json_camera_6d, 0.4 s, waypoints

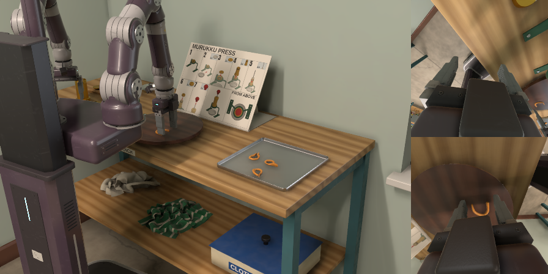R -141 -34 1786, 4 91 41, -56 36 -75, 62. L -559 -165 1978, 3 91 41, 100 -5 4, 94. Base. Camera 1543, -3 -91 -41
{"right": {"position": [-0.141, -0.034, 1.786], "rotation": [0.831, 0.201, -0.519, -0.555, 0.360, -0.750], "gripper": 0.062}, "left": {"position": [-0.559, -0.165, 1.978], "rotation": [-0.053, -0.406, 0.912, 0.998, -0.050, 0.036], "gripper": 0.094}, "base": [0.000, 0.000, 0.000]}

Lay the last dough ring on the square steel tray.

{"right": {"position": [-0.142, -0.029, 1.792], "rotation": [0.836, 0.197, -0.512, -0.548, 0.360, -0.755], "gripper": 0.062}, "left": {"position": [-0.559, -0.165, 1.978], "rotation": [-0.053, -0.406, 0.912, 0.998, -0.050, 0.036], "gripper": 0.094}, "base": [0.000, 0.000, 0.000]}
